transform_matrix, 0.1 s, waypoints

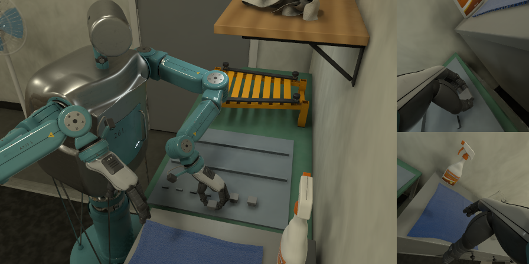R 401 -340 263, 0 0 -100, 98 -21 0, 96, tips 15 -12 123, 21 106 124, 4 106 125. L 493 -50 31, 0 0 -100, -99 -17 0, 24, tips 16 -28 124, 23 -68 125, 7 -67 125. Base. Camera 792 -781 852, -35 75 -57, 91 42 -1
right matrix: 0.207 0.978 0.001 0.401 0.978 -0.207 0.001 -0.340 0.001 0.001 -1.000 0.263; gripper: 0.096; thumb: 0.015 -0.012 0.123; index: 0.021 0.106 0.124; middle: 0.004 0.106 0.125
left matrix: 0.170 -0.985 0.003 0.493 -0.985 -0.170 0.001 -0.050 0.000 -0.003 -1.000 0.031; gripper: 0.024; thumb: 0.016 -0.028 0.124; index: 0.023 -0.068 0.125; middle: 0.007 -0.067 0.125
base: 0.000 0.000 0.000

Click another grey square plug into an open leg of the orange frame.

right matrix: 0.207 0.978 0.002 0.401 0.978 -0.207 0.001 -0.340 0.002 0.002 -1.000 0.264
left matrix: 0.170 -0.985 0.001 0.492 -0.985 -0.170 0.001 -0.039 -0.001 -0.001 -1.000 0.071; gripper: 0.009; thumb: 0.018 -0.057 0.113; index: 0.022 -0.053 0.121; middle: 0.006 -0.053 0.120
